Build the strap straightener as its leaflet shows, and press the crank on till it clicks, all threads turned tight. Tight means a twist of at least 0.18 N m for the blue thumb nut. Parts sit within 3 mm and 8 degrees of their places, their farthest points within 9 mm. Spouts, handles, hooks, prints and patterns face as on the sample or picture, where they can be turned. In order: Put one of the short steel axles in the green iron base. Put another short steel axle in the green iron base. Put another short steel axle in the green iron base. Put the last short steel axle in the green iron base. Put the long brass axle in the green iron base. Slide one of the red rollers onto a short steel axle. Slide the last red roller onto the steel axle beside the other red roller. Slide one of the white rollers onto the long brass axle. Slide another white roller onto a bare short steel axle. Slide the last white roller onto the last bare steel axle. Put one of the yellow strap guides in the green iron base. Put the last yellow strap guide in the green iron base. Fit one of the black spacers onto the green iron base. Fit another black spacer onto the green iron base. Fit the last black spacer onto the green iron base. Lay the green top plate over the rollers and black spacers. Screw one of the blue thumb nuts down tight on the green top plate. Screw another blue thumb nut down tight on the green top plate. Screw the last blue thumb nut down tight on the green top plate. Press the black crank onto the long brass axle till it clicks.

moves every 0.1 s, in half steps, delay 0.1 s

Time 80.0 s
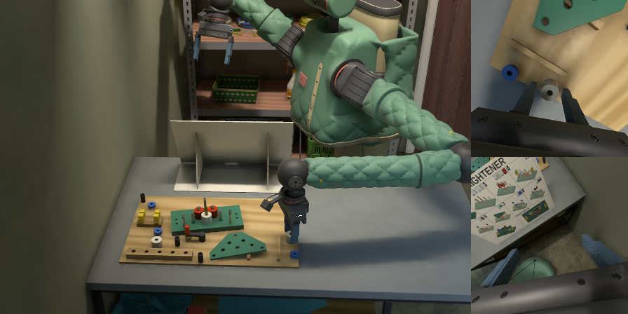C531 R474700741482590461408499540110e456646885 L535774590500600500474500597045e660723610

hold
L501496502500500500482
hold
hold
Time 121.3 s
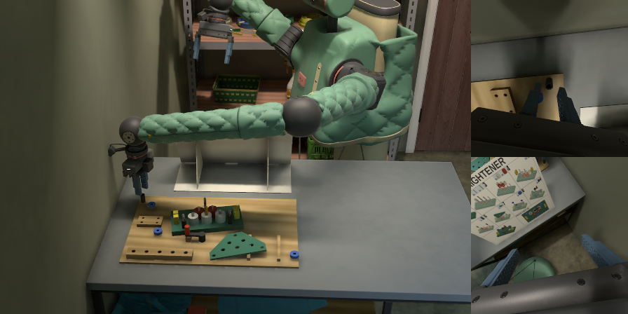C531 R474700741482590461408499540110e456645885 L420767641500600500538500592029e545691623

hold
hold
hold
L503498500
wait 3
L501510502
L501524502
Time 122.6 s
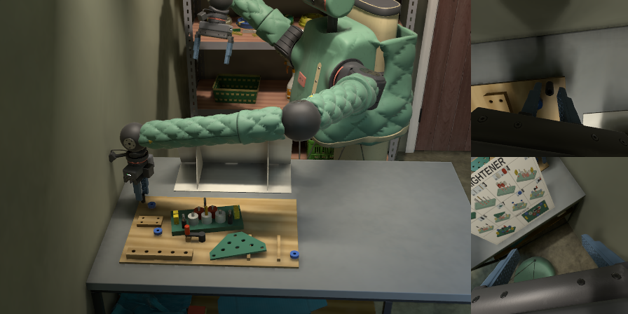C531 R474700741482590461408499540110e456646885 L420773641500600500538500592029e544694623

hold
hold
L501496502500500500482
hold
hold
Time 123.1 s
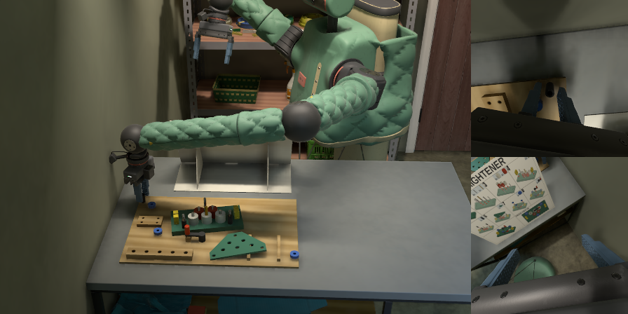C531 R474700741482590461408499540110e456645885 L421774640500600500538500592029e544695623

hold
hold
hold
L504486502498504501497
L506470501498512501497e492494506
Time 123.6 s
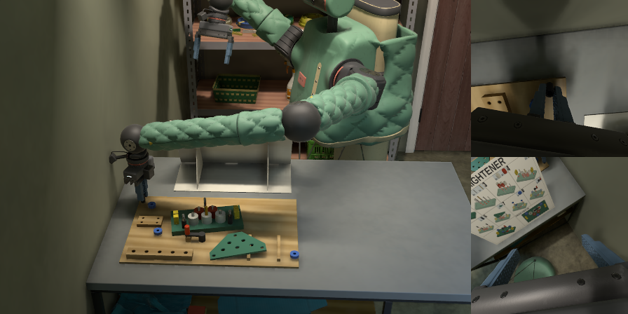C531 R474700741482590461408499540110e456645885 L421773640500600500539500592014e544694623

L519458496501522502497e509488498
L540458487500530500497e528494487
L559464478500534500497e545500476
L566472478500536500497e550506473
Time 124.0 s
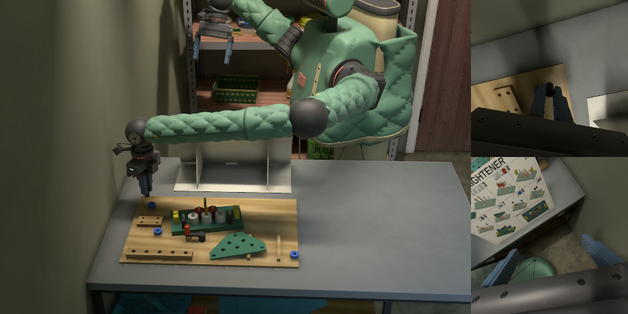C531 R474700741482590461408499540110e456646885 L426766639500600499554501584014e549691621

L569476476502538499497e552506473
L569478476500538500497e554506475
L569476476500536500497e555506476
L570476477500536500497e553508478
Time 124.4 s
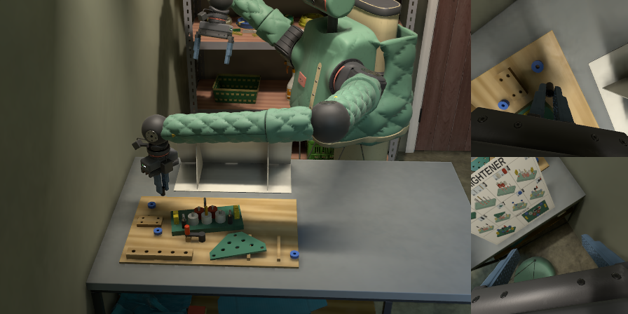C531 R474700741482590461408499540110e456646885 L442761633499600500576501565014e567691613

L570476477500538500497e554508479
L570476477500538500497e556508481
L569478478499536498497
L569478478499536498497
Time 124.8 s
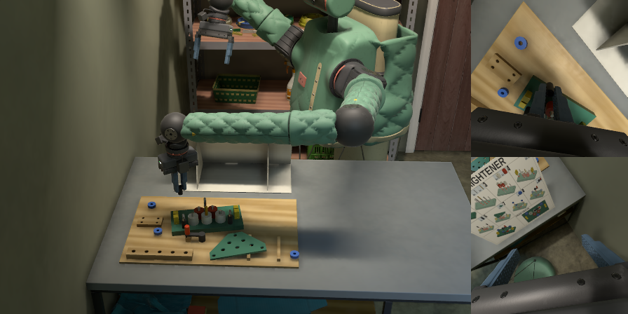C531 R474700741482590461408499540110e456646885 L456757628499600500591501542014e581692608

L568478477500536500497
L566480478502536499497
L555486484502530499497
L537496490500520500500e522506496
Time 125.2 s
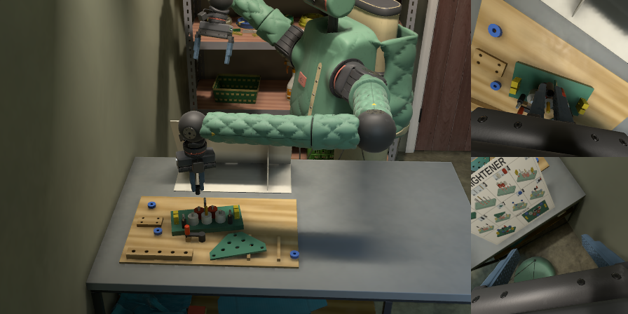C531 R474700741482590461408499540110e456646885 L469754623499600501598500519014e595695605

L521502494499512498500
L509504498499506498500
hold
L501500502500502500500
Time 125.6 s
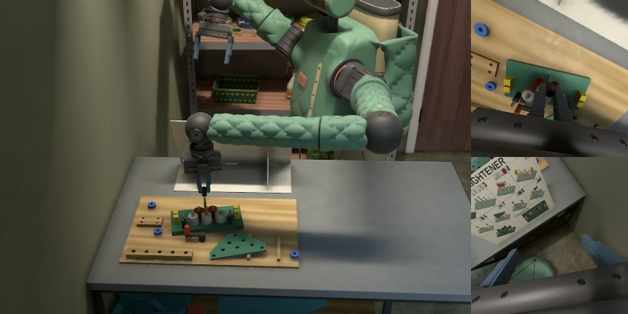C531 R474700741482590461408499540110e456646885 L472755622500600500599500513014e597695605

hold
hold
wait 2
L501496504
L499496506
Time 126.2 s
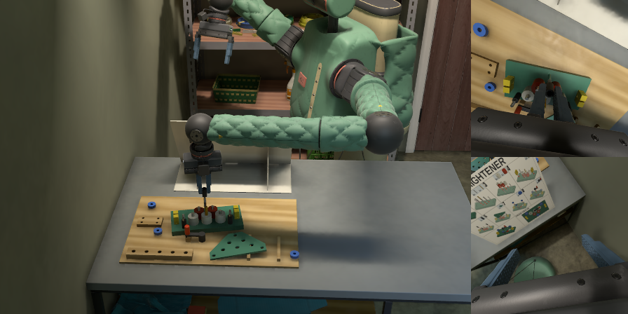C531 R474700741482590461408499540110e456646885 L472755622500600500599500512014e597695605

hold
hold
hold
L501500502
L501506502
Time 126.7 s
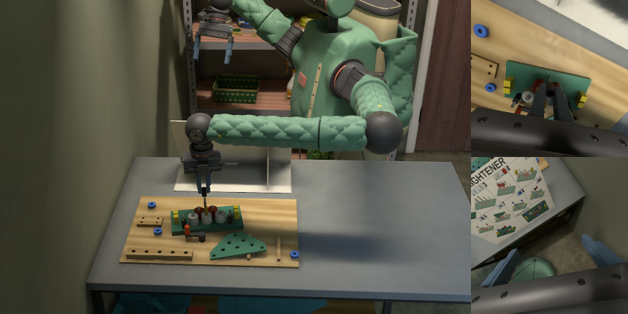C531 R474700741482590461408499540110e456646885 L471755622500600500599500512014e597695605

L501514502
L501520502
L501528502
L502536503
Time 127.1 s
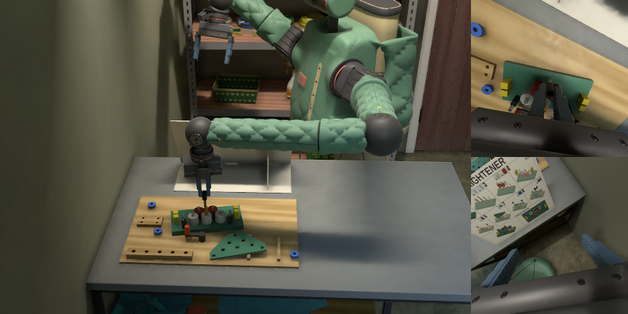C531 R474700741482590461408499540110e456646885 L472759622500600500599500512014e597696605

L502540503e489512498
L501538502
L500528503
L501518504
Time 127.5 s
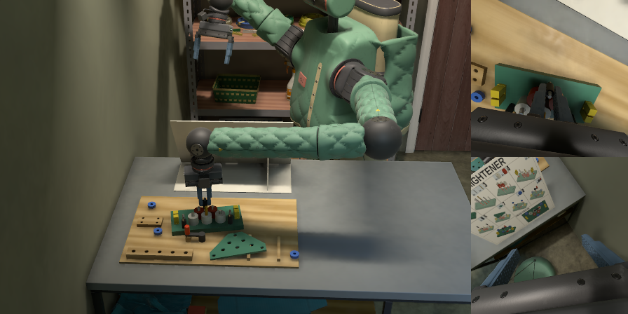C531 R474700741482590461408499540110e456646885 L472768622500600500599500513014e596698604

hold
L501498502
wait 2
L501498502500500500510
L501498502498500501504
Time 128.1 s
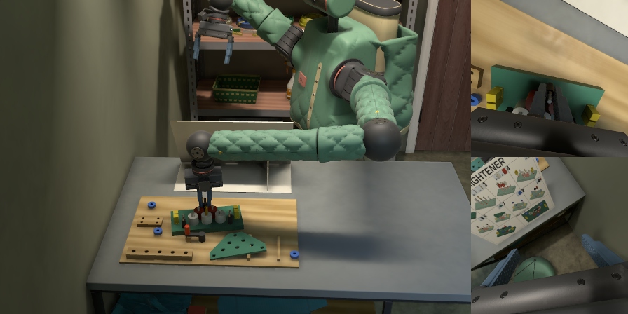C531 R474700741482590461408499540110e456646885 L472770622500600500599500512014e596700604

hold
hold
L500482503
L500458503
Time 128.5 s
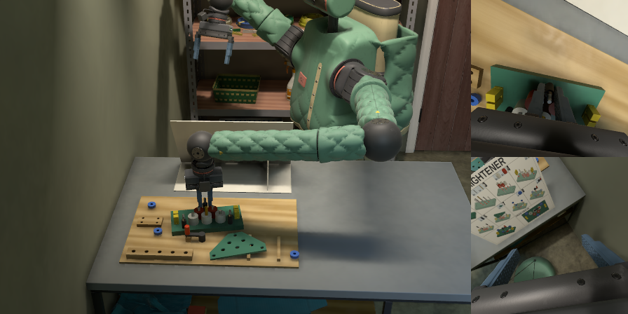C531 R474700741482590461408499540110e456646885 L472770622500600500599500512018e597700604

L501438502500494500500e494480505
L504430499500484497500e492474506
L514442485500466497500e498482504
L529462458499448496500e517494500
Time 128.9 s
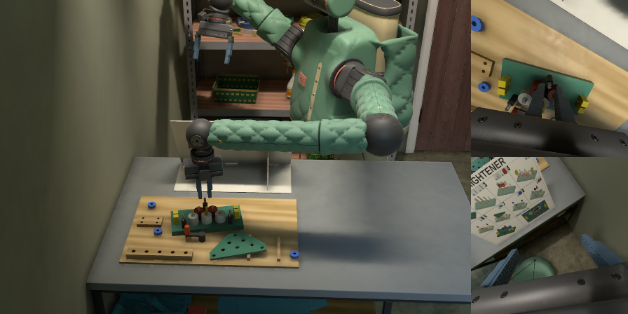C531 R474700741482590461408499540110e456646885 L472757621501600500597499524018e598695605

L546484428498430497540e530502497
L557494412496418495540e539508496
L564502405496410495540e541516494
L564504402495408494540e535512496
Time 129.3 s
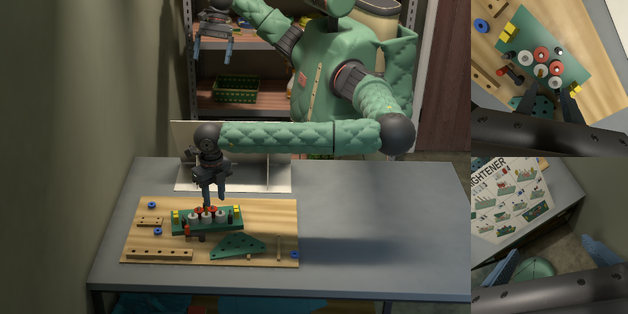C531 R474700740482590461408499540110e456646885 L481756606503600500575498566050e605696604

L559506406494410495540e530512497
L555510414494416495531e523512498
L544524435494428495500e510514497
L526538465494442495500e496510498
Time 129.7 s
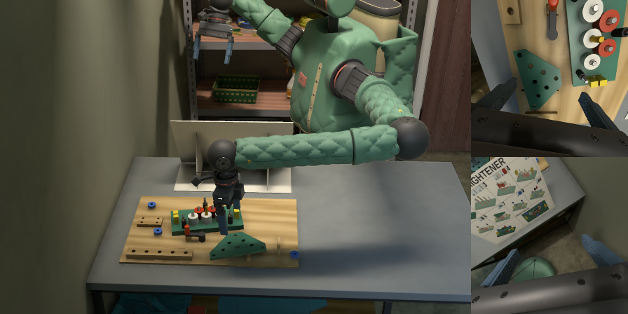C531 R474700741482590461408499540110e456646886 L493758587507600500522499597110e614699603

L509542488495456496500
L503534500496470498500
L502522503497480500500
L502512503497488500500
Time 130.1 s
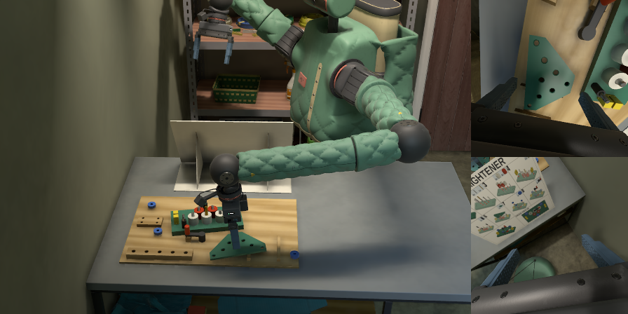C531 R474700741482590461408499540110e456646886 L496767584510600499494501600110e615701603

hold
L500498503
L500496503500500500500
hold
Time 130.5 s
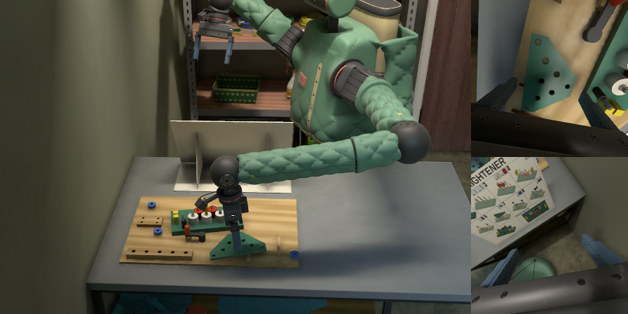C531 R474700741482590461408499540110e456646886 L496768584510599499490502599110e615701603

hold
L501514502
L502530503
L504536502
L504526502
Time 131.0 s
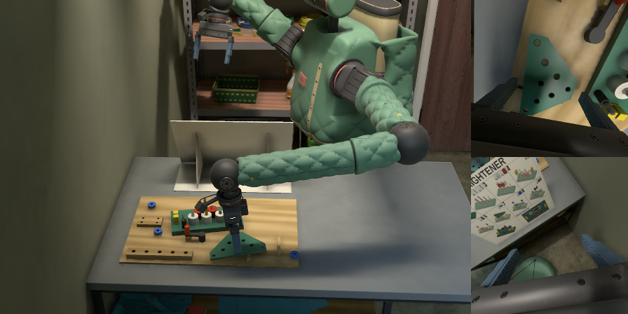C531 R474700741482590461408499540110e456646886 L496771584510599499490502599110e615702603

L503516500
L501506502
hold
hold
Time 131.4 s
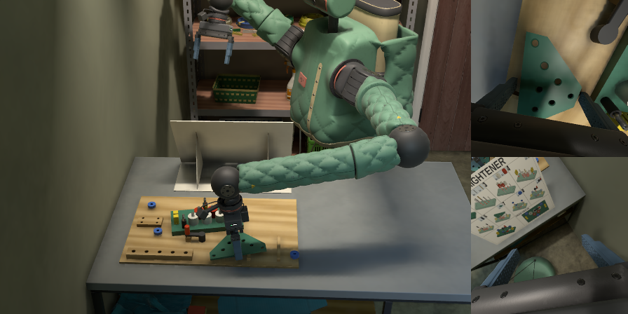C531 R474700741482590461408499540110e456646886 L496776584510599499490502599110e615704602

L502498503500498500460
L502498503500498500460
L501496502500500500460
L501496502500500500490
L500484503500500500490
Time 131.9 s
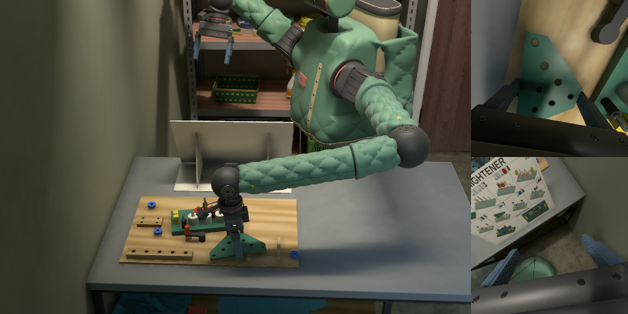C531 R474700741482590461408499540110e456646886 L496776584510599499489502599097e615704602

L500462503500500500490e490484503
L500438503500500503500e495478504
L500418503499500506500
L496418511
